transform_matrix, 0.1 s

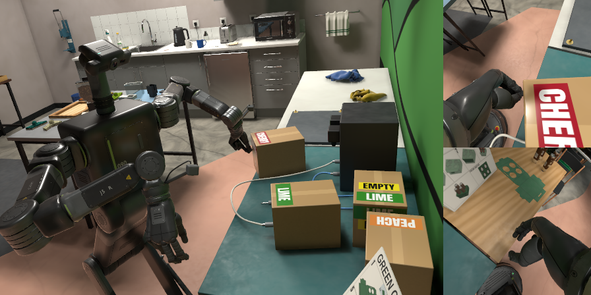R 483 -176 256, -2 35 -94, 56 -78 -30, 32, tips 15 23 124, 24 71 125, 7 70 125, -10 40 66, -21 39 59. L 89 600 97, 42 21 -88, 87 -38 32, 0, tips 16 -50 122, 24 -52 126, 6 -45 123, -10 -42 59, -21 -41 53. Base. Camera 1104 -636 857, -63 66 -42, 75 64 -13
right matrix: 0.831 0.556 -0.016 0.483 0.527 -0.777 0.345 -0.176 0.179 -0.295 -0.938 0.256; gripper: 0.032; thumb: 0.015 0.023 0.124; index: 0.024 0.071 0.125; middle: 0.007 0.070 0.125; ring: -0.010 0.040 0.066; little: -0.021 0.039 0.059
left matrix: 0.267 0.866 0.423 0.089 0.899 -0.382 0.215 0.600 0.347 0.323 -0.880 0.097; gripper: 0.000; thumb: 0.016 -0.050 0.122; index: 0.024 -0.052 0.126; middle: 0.006 -0.045 0.123; ring: -0.010 -0.042 0.059; little: -0.021 -0.041 0.053
base: 0.000 0.000 0.000

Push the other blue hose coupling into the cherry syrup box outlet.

right matrix: 0.831 0.556 -0.017 0.482 0.526 -0.777 0.345 -0.178 0.178 -0.295 -0.939 0.256; index: 0.023 0.071 0.126; ring: -0.010 0.041 0.066; little: -0.021 0.039 0.060
left matrix: 0.268 0.859 0.437 0.107 0.893 -0.391 0.221 0.610 0.361 0.331 -0.872 0.099; gripper: 0.001; thumb: 0.019 -0.078 0.106; index: 0.018 -0.033 0.117; middle: 0.005 -0.034 0.115; ring: -0.011 -0.042 0.058; little: -0.021 -0.041 0.052
base: 0.000 0.000 0.001
